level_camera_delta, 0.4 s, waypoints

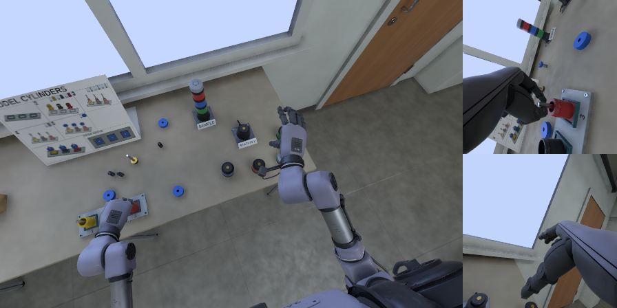R 150 561 313, -13 68 72, 24 -68 69, 96, tips 15 -12 123, 26 105 124, 5 106 125, -16 106 122, -40 102 103. L -399 752 88, -41 84 36, -34 22 -91, 2, tips 14 -33 124, 21 -55 125, 5 -45 63, -12 -43 56, -28 -41 51. Base. Camera 1685, 0 93 36, 100 0 0

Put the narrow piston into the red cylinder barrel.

R500500500 L497460517500501500509t501507500i501490500m500501503r500501503l500501502 B500500500
